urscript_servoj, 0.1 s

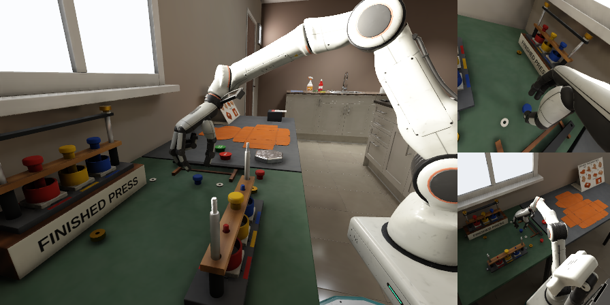R joints 33 25 86 21 73 -97, 639 -203 74, -7 13 -99, 88 48 0, 44, tips 21 34 176, 34 100 178, 9 99 178, -14 57 93, -31 55 84. Torso joints 411. Base. Camera 509 453 337, 4 -94 -33, -100 -4 0
servoj([0.5778, 0.4407, 1.5080, 0.3662, 1.2822, -1.6944])
rq_move(172)
set_thumb([0.021, 0.034, 0.176])
set_index([0.034, 0.100, 0.178])
set_middle([0.009, 0.099, 0.178])
set_ring([-0.014, 0.057, 0.093])
set_little([-0.031, 0.055, 0.084])
set_torso([0.411])
set_base([0.000, 0.000, 0.0000])

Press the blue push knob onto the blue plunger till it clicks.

servoj([0.5786, 0.4507, 1.5147, 0.3786, 1.2542, -1.7016])
set_ring([-0.014, 0.057, 0.094])
set_little([-0.030, 0.055, 0.084])
